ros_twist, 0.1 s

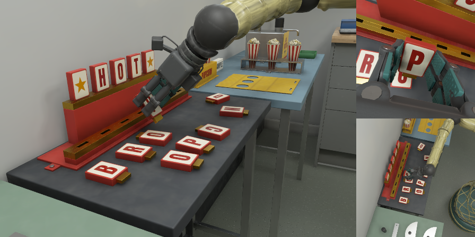R 749 265 98, 67 13 -73, 20 -98 1, 49. Camera 254 782 320, 59 -73 -35, -78 -62 -2

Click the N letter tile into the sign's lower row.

twist: {linear: {x: 0.035, y: 0.203, z: 0.013}, angular: {x: 0.11, y: -0.61, z: -0.01}}
gripper: {position: 0.039}
